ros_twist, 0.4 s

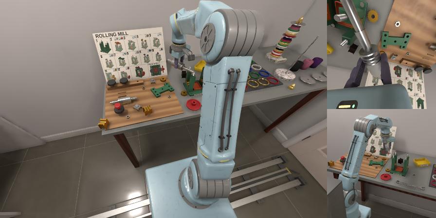R 576 -52 183, 0 0 -100, -55 84 0, 37. Base. Camera 14 166 555, 61 -16 -78, -25 -97 0

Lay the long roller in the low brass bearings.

twist: {linear: {x: -0.039, y: -0.201, z: 0.036}, angular: {x: -0.01, y: 0.00, z: 1.44}}
gripper: {position: 0.027}
cmd_vel: {linear: {x: 0.000, y: 0.000}, angular: {z: 0.000}}
